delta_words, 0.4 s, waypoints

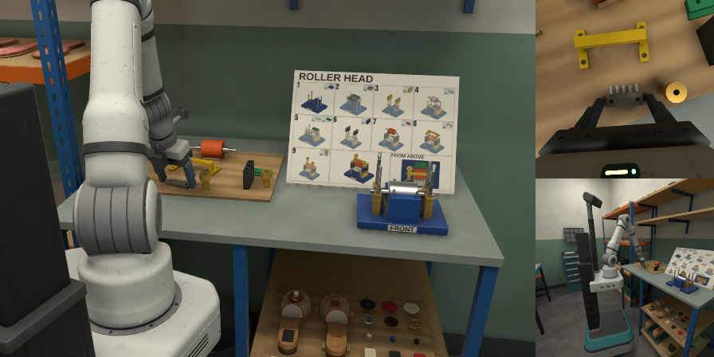R -225 522 1143, 14 94 31, 91 0 -42, 79. Base. Camera 547, 0 41 91, 100 -1 0

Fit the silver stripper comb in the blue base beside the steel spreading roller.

R right 0 close 52 B501500500
